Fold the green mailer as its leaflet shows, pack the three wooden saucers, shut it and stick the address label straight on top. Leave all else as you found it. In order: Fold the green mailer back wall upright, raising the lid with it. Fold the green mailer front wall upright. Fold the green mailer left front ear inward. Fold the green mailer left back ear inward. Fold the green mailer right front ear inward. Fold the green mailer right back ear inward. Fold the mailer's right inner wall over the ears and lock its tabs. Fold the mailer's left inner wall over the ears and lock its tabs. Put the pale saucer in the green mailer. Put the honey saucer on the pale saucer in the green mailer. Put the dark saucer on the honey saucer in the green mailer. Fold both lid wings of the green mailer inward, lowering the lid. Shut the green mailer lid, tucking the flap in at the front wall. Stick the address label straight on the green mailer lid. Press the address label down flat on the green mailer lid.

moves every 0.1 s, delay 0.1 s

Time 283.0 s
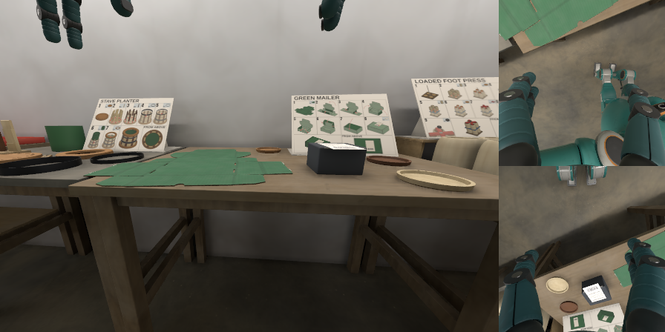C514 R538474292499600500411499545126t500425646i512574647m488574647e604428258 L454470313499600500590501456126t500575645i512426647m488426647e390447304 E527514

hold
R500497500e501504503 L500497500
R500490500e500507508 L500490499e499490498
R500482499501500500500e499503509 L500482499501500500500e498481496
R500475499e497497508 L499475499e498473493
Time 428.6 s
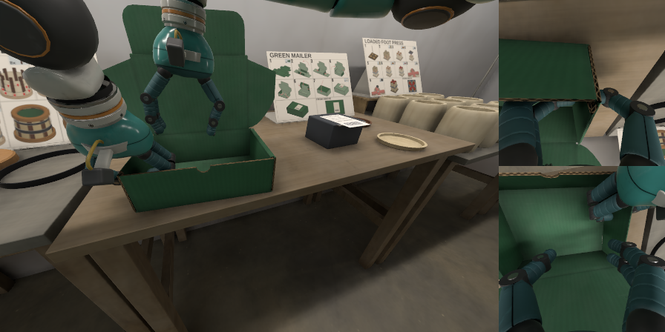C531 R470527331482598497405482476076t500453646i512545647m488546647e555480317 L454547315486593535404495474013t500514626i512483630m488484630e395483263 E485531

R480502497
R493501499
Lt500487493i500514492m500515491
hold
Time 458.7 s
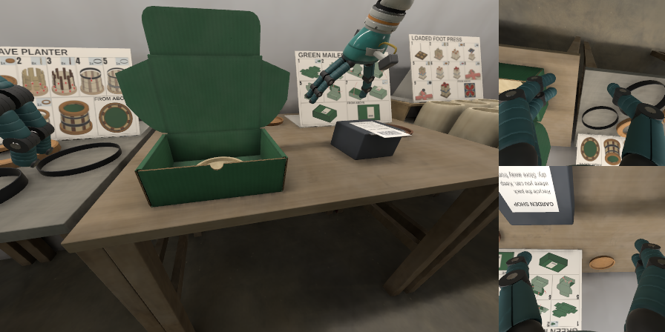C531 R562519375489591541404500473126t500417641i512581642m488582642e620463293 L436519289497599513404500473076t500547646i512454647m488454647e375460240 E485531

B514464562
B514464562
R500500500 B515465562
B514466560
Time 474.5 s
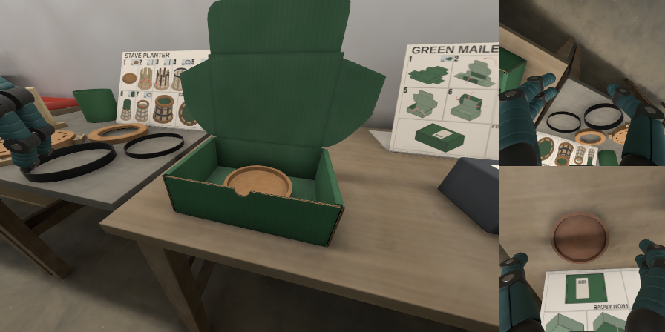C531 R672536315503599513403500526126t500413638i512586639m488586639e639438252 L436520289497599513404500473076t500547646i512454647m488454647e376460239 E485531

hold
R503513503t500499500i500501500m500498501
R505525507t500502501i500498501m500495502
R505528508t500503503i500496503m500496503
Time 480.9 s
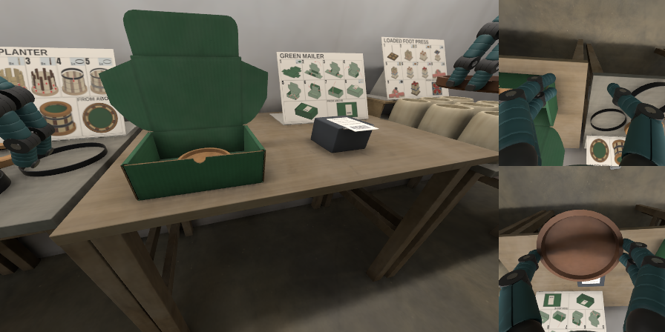C531 R593504323497599514404500474115t500431646i512562647m488563647e637435256 L436519289497599513404500473076t500547646i512454647m488454647e377460238 E485531

hold
hold
hold
hold
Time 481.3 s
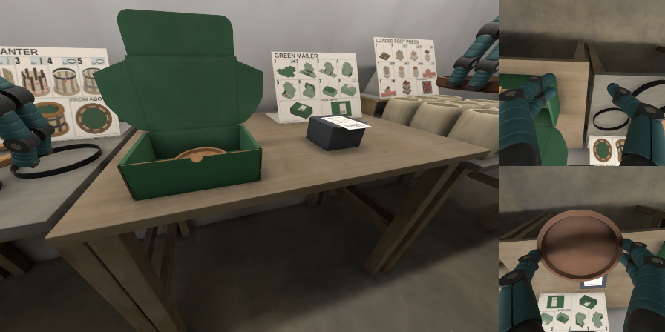C531 R593505323497599513404500474115t500430646i512562647m488563647e637435254 L436519289497599513404500473076t500547646i512454647m488454647e376460239 E485531

hold
R479504502
R458508504
R449510506
R447509506
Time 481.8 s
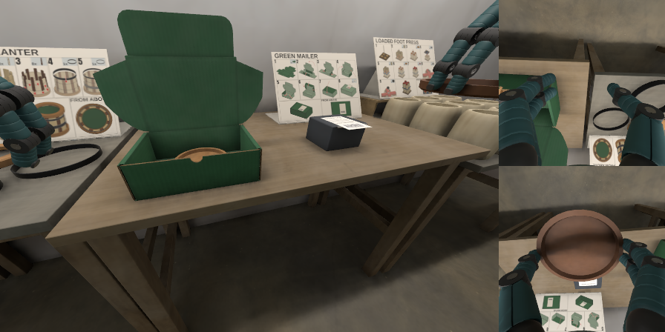C531 R587506323496599513404500474115t500430646i512562647m488563647e636437261 L436519289496599513404500473076t500547646i512454647m488454647e376460239 E485531

R447508506
R447508506
R448508506e473521548
R447509507e468520547
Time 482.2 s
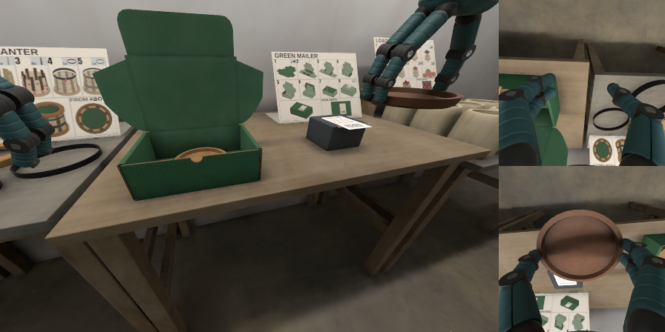C531 R562510325497599513404500474115t500430646i512562647m488563647e629447282 L436519289496599513404500473076t500547646i512454647m488454647e376460239 E485531

R447508507501500500500e464519544
R448508506e460516540
R448508506
R447508507
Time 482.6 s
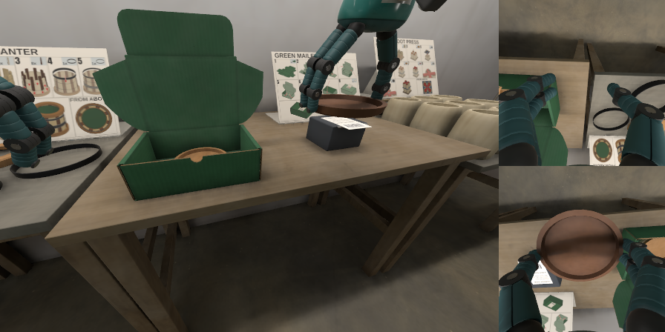C531 R539514328497599513404501474115t500430646i512562647m488563647e613455301 L436519289496599513404500473076t500547646i512454647m488454647e376460239 E485531

R447508507t500513503i500488502m500486502
R447509506500500501500
R448509505
R448510505
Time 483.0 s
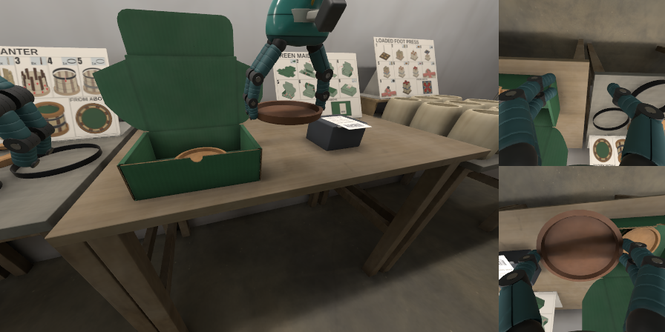C531 R516517330497599513403500474116t500430646i512562647m488563647e592461314 L436519289496599513404500473076t500547646i512454647m488454647e376460239 E485531

R447510505
R448511505e449506508
R450511505
R453511504
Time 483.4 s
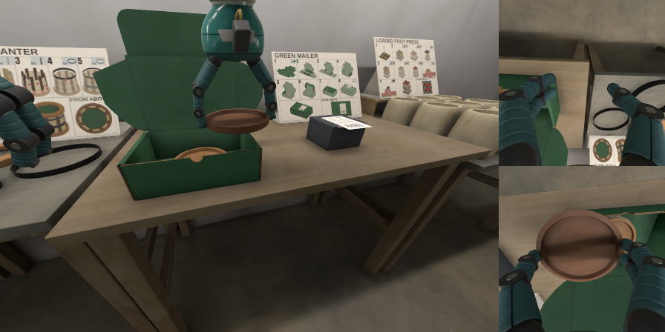C531 R493522332497599513403500474116t500430646i512562647m488563647e570465319 L436519289496599513404500473076t500547646i512454647m488454647e376460239 E485531

R461509502
R471507501
R485504501
hold
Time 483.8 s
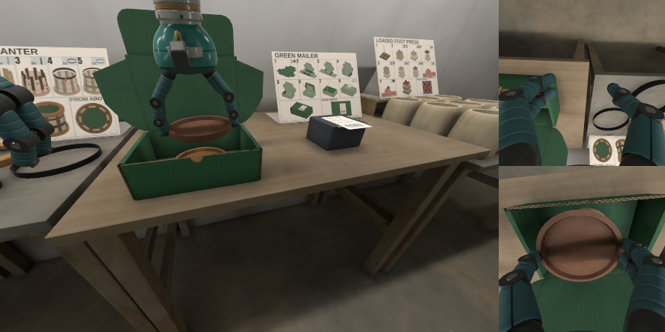C531 R476526333497599513403500474116t500430646i512562647m488563647e553468318 L436519289496599513404500473076t500547646i512454647m488454647e376460239 E485531

R500500500
hold
R499502500
R498514503
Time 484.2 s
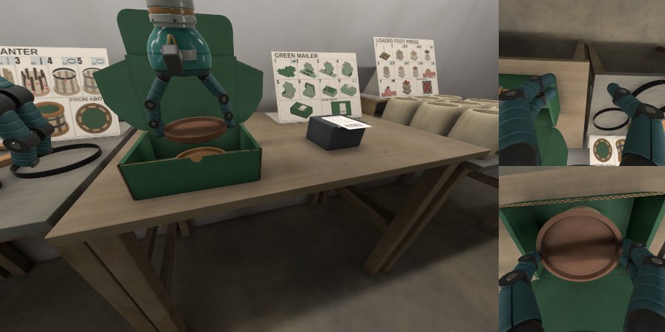C531 R475526333497599513404500474116t500430646i512562647m488563647e552468318 L436519289496599513404500473076t500547646i512454647m488454647e376460239 E485531

R498528506
R498532507
R498528506
R499521503
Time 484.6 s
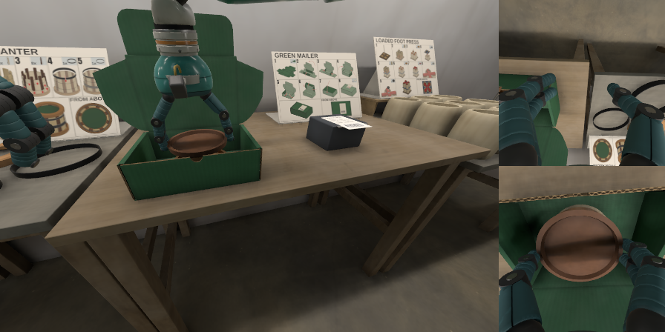C531 R474536335497599513404500474116t500430646i512562647m488563647e551473317 L436519289497599513404500473076t500547646i512454647m488454647e376460239 E485531

R500515501t500510502i500491501m500490501
R500507500t500503501i500497501m500497501
R500503500t500499500i500501500m500501500
Rt500499500i500503500m500503500
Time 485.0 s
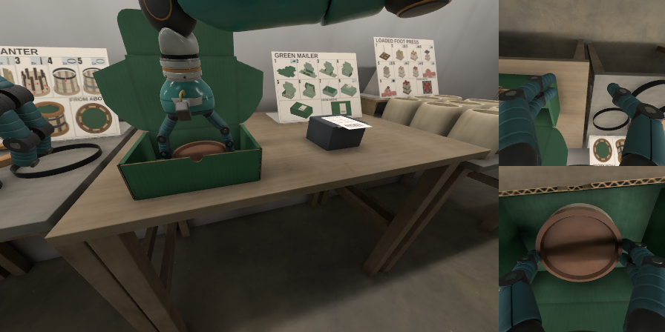C531 R474543336496599513404500474116t500429645i512562647m488562647e550477317 L436519289496599513404500473076t500547646i512454647m488454647e376460239 E485531

Rt500498500i500504500m500504500
Rt500497500i500505500m500504500
Rt500490497i500513498m500513498
Rt500493497i500512497m500512497
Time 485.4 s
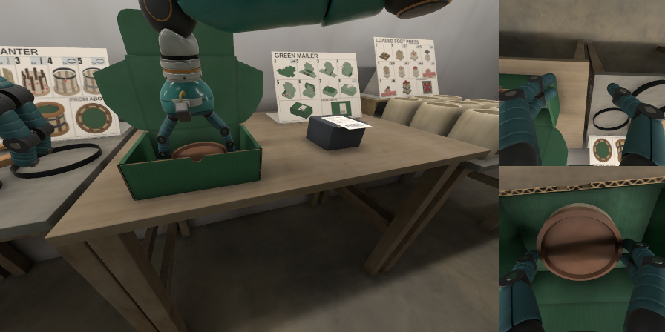C531 R474543336496599514404500474124t500426645i512566647m488567647e550477317 L436519289496599513404500473076t500547646i512454647m488454647e376460239 E485531

hold
Ri500504498
hold
hold
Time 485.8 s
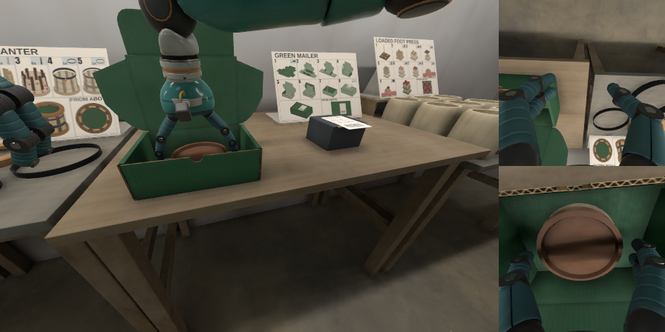C531 R474543336496599514404500474126t500420642i512578644m488578644e550477317 L436519289497599513404500473076t500547646i512454647m488454647e376460239 E485531

hold
Rt500501501
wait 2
R501487498t500499499i500502499m500502499e502489502
R501473497t500497498i500503498m500503498
R501467497
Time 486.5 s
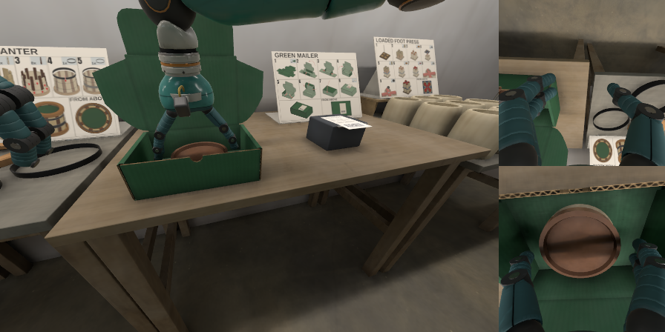C531 R474539336496599514404500474126t500420642i512579644m488579644e550475317 L436519289497599513404500473076t500547646i512454647m488454647e376460239 E485531

R501470496
R501481498
hold
R500500500
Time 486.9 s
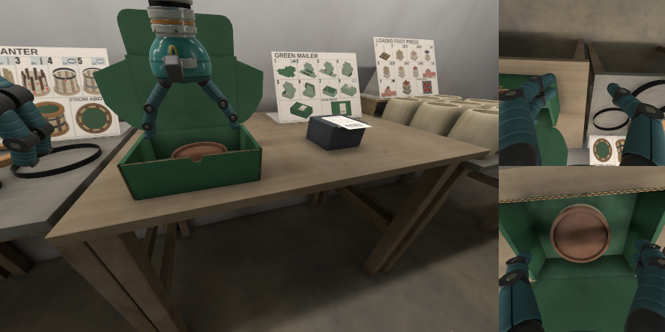C531 R474529335496599514404500474126t500417641i512582642m488581642e551469318 L436519289497599513404500473076t500547646i512454647m488454647e376460239 E485531

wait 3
Lt500501500i500499500m500499500
Lt500508502i500492502m500492502
Lt500518502i500482502m500482502
Lt500521501i500477500m500477500
Lt500519499i500482499
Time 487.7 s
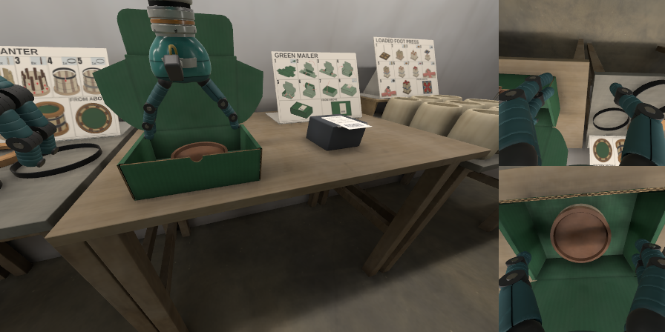C531 R474529335496599514404500474126t500417641i512582642m488582642e551469318 L436519289497599513404500473084t500551647i512450648m488450648e376460239 E485531

Li500487498m500488498
Lt500507499
Lt500504499i500497499
Lt500502499
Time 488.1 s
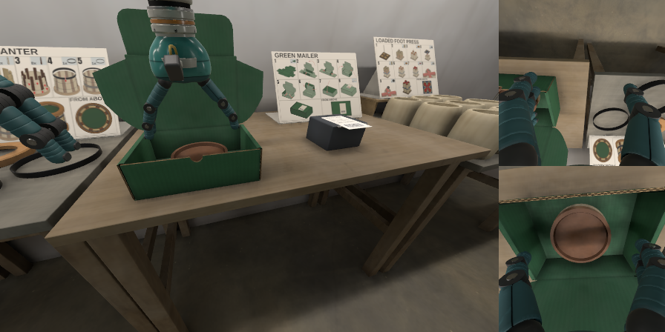C531 R474529334496599514404500474126t500417641i512582642m488582642e551469318 L436519289497599513404500473126t500572646i512427647m488429647e376460239 E485531

hold
Rt500502502i500498502m500498502
Rt500505503i500495503m500495503
Rt500507504i500493504m500493504
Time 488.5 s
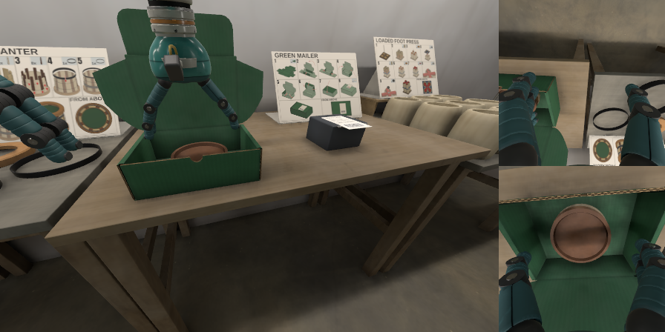C531 R474529334496599513404500474126t500417641i512582642m488581642e551469318 L436519289497599513404500473126t500575646i512426647m488426647e376460239 E485531

Rt500507503
Rt500504502i500496502m500496502
hold
hold
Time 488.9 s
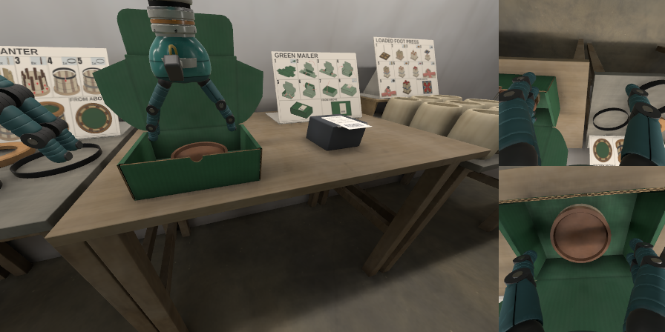C531 R474529334496599513404500474126t500425645i512575646m488575646e551469318 L436519289497599513404500473126t500575645i512426647m488426647e376460239 E485531

hold
R507496502501496500500t500502501i500497501m500497501 L500498506502505501500t500497501i500502501m500502501
R513492504503492501500t500508503i500493503m500493503 L499496512503510502500t500492503i500506502m500506502
R516490505503492501500t500505500i500495500m500495500 L499494515504511502500t500496501i500502501m500502501
R516490505503493500500i500496499m500496499 L499494515503509501500t500490503i500508502m500508502
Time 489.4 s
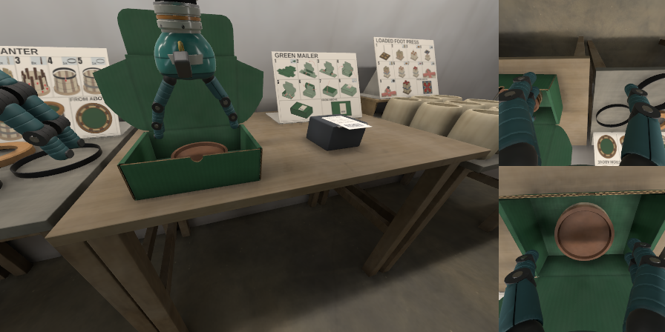C531 R477527335495599515405500468126t500427646i512572647m488572647e555468318 L435518291496599516402499480126t500572646i512428647m488428647e376460239 E485531

R517490505503493500500t500501499i500498499m500498499 L499494516503508501500t500501498i500500499m500500499
R518490505503493500500t500502499i500497499m500497499 L499494517503508502500t500500498i500506499m500502499
R520489506502492500500t500503500i500495500m500495500 L499493519504509502500t500501497i500500498m500500498
R521488507503492500500t500503500 L499492520504509502500t500498499i500505499m500506499
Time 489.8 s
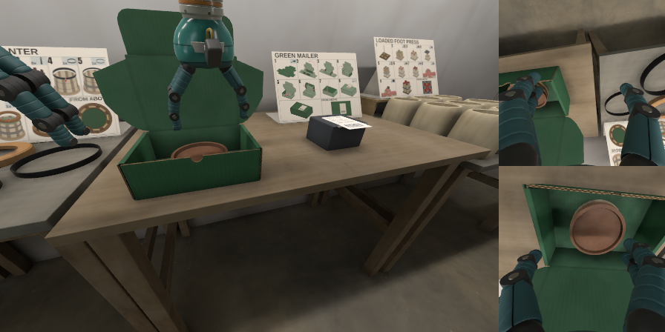C531 R484523338493598519409501458119t500431646i512567647m488567647e563466319 L435516298496598521400498493119t500568647i512432648m488432648e377459241 E485531

R521488507503491500500t500503500i500495500m500495500 L499492520503509502500t500496499m500503499
R521488507503491500500t500507500i500495500m500495500 L499492520503509502500t500496500i500504500m500504500
R521487508503491500500t500508500m500495500e524489496 L499492521503509502500t500496500i500504500m500504500
R521487509504491500500i500495500m500495500 L499492521504509501500t500493500i500504500m500505500
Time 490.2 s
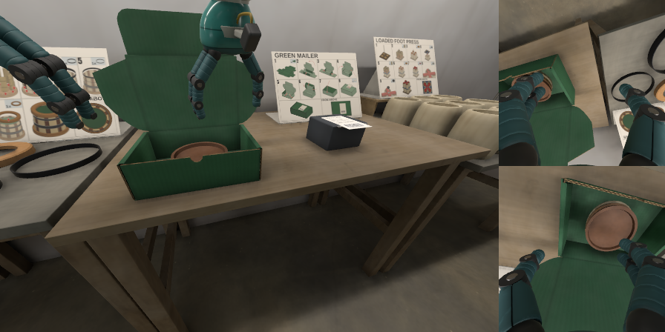C531 R493518341490597522415503447108t500436646i512561647m488561647e574463318 L434512307497597526400495506111t500565645i512437647m488437647e379459244 E485531

R520487509504490500500t500506499i500495500m500495500 L499492521504509501500t500492500i500504500
R519489509503490500500i500495500m500495500 L498492521503509502500t500494500i500504500m500504500
R518488511503491500500t500506500i500495500m500495500 L498491521503509502500t500494500i500504500m500505500
R516488512504491500500t500504500i500495500m500495500 L499492520503509502500i500508500m500509500
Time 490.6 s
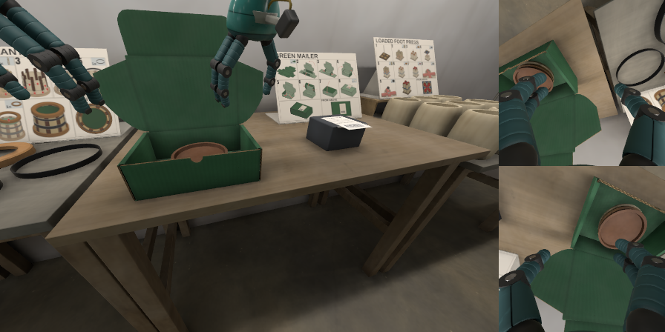C531 R501513344486596526423506437096t500444646i512556647m488556647e584459316 L434510315498595530402493518099t500558645i512441647m488441647e380459247 E485531

R516487513504490500500t500501500i500495500m500495500 L499493519504508501500t500494500i500504500m500505500
R516486514504488500500t500501500i500495500m500495500 L499492520504508501500t500495500i500505500m500505500
R514485516505486500500t500502500 L498490526504511502500t500499500i500505500m500505500
R511486519506485500500t500503500 L497489532505514503500e508496511
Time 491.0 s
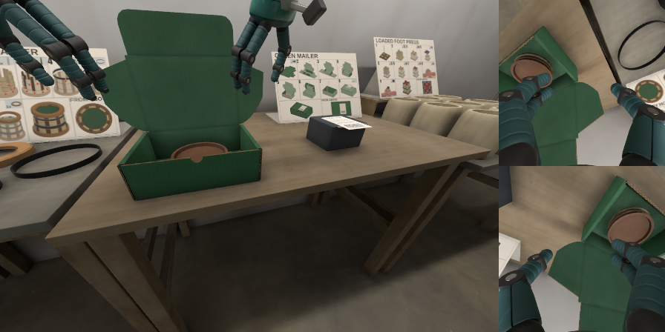C531 R509507351481594529435510425086t500447646i512550647m488550647e592457313 L433506325501594535406489531086t500551645i512447647m488448647e382459250 E485531

R503494523504489500500t500502500 L497495534504510502500t500499500m500503500
R493502524502495500500t500505500i500495500m500495500 L498503531502504501500t500499500i500501500
R484507520t500502500i500499500m500499500 L503508526t500494500i500505500m500506500
R480508514t500504500i500497500m500497500 L509508521t500498500i500501500m500501500
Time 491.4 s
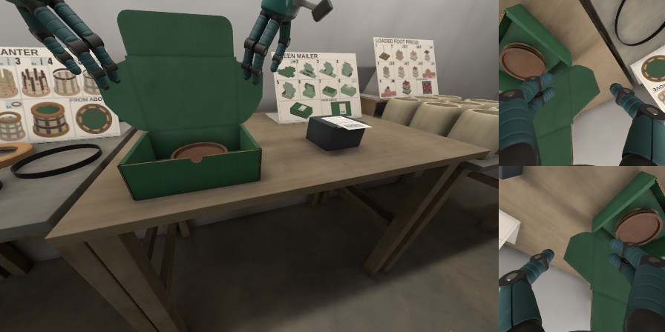C531 R510504360476592531447515416080t500450646i512547647m488547647e592457313 L432504339503592539411485543082t500551645i512452647m488452647e386459256 E485531

R478508505t500499500i500502500m500502500 L516508514t500495500i500504500m500504500
R478507498t500499500 L520507509t500501500i500498500m500497500
R485504497 L514504504
L505501501i500498500
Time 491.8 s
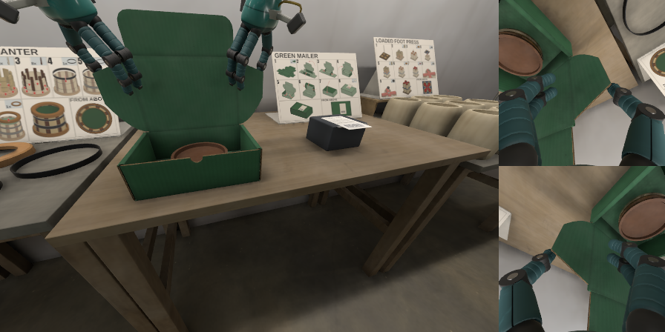C531 R502507363476592531447515416077t500452646i512546647m488546647e584459316 L437507345503592539411485544075t500547645i512454647m488455647e392462263 E485531

hold
hold
R500499501499507503500t500503500i500497500m500498500e501496500 L500499501500493497500t500497500i500503500m500503500
R500497502497514505500t500506500i500496500m500496500 L500498501499486494500t500494500i500504500m500504500
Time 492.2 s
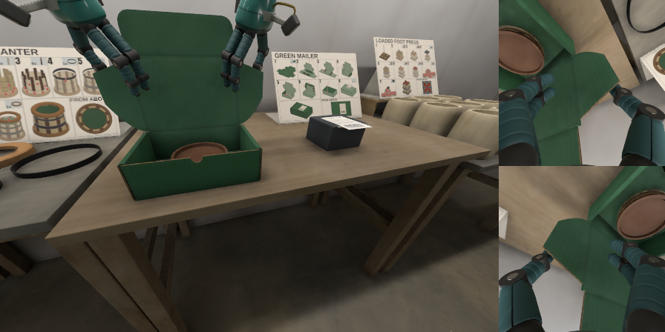C531 R499507363476592532447515416079t500451646i512547647m488547647e583460316 L439507346503592539411484543079t500548646i512453647m488452647e393462263 E485531

R501496503496516506500t500503500i500497500m500497500 L500496501499483492500t500496500i500503500m500503500
R501496502496516506500t500503500i500495500m500495500 L500495501500483492500t500497500i500505500m500505500
R502498499495517506500i500498500m500498500 L500497498499482492500t500498500i500502500m500502500
R501498497495518506500t500509500i500493500m500493500 L500498496499482493500t500489499i500508499m500508499
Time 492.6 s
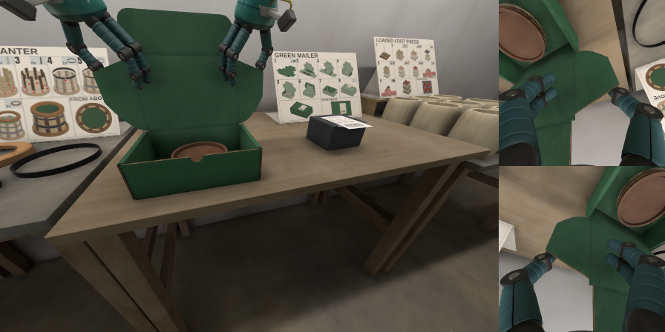C531 R499506364476592532429506429072t500455646i512544647m488544647e583458316 L439506346504592540403494522071t500544646i512456647m488456647e393462264 E485531

R502498495496517506500t500503500i500497500m500497500 L501498494499483493500t500498500i500501500m500502500e497497496
R502497493496517506500t500508499i500493499m500493499 L501497493499483493500t500487498i500511499m500511499
R501497493496518506500t500520496i500484498m500482498 L503497494499483492500t500476495i500520497m500520497
R500498494495518506500t500531491i500476495m500474495 L503499494499482492500t500473493i500522496m500523496
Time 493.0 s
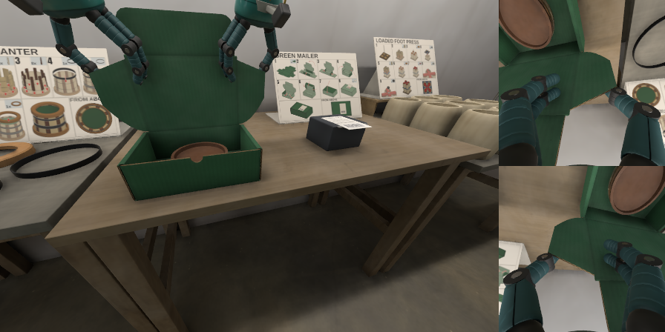C531 R500505362476592532414495450063t500460646i512539646m488541647e584459316 L440505344503592539400505496061t500538645i512461646m488460646e392462263 E485531

R500498494496517507500t500526493 L503498494500482492500i500517497m500520497
R499498494496518507500t500517495i500486497m500484496 L504497495500482493500t500489497
R498498493496518506500t500503500i500498501m500497500 L505497496499482493500t500499501i500500501m500502501
R498498494495518506500t500493503i500508503m500505502 L505498496499483492500t500507504i500492503m500495502
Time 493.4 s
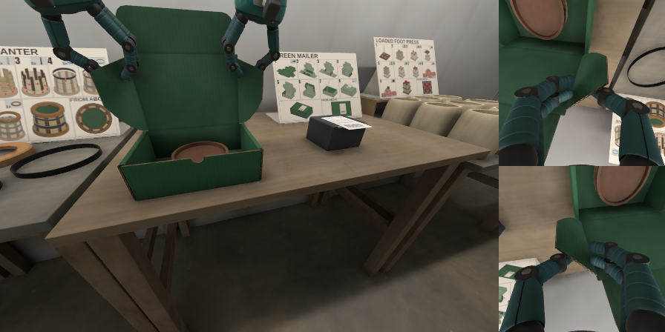C531 R500504359476592532405484475017t500484640i512516642m488519643e585459316 L441504342503592540406516471019t500517641i512483643m488480644e391462262 E485531

R497498494495517506500t500484505i500516504m500512503 L505499496499483492500t500515504i500486503m500489502
R497499494496517506500t500487504i500511503m500509503 L506499497499482493500t500511503i500490502m500491502
R496499494496516506500t500488503i500508502m500511503 L507499497500483493500t500510502i500493501m500490502
R497500494496514505500t500499501i500500501m500503502 L506499497500486494500t500502501i500500501m500495502
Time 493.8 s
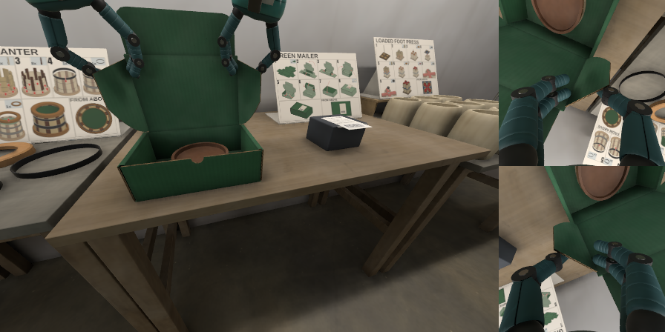C531 R500503356476592532403475501038t500471645i512527646m488525645e585460316 L443503340503592539419525447038t500529645i512473646m488475646e392463262 E485531

R497501494498509503500t500506499i500496500m500498500 L505501496499492496500t500497499i500502500m500501500
R497501493t500515496i500491498m500492498 L506502495t500488497i500508499m500508498
R498502493500500500500t500524492i500484495m500484495 L506502495t500478493i500515496m500516495
R498502493500498499500t500531487i500479492m500479492 L505502495500502501500t500469488i500521493m500522493
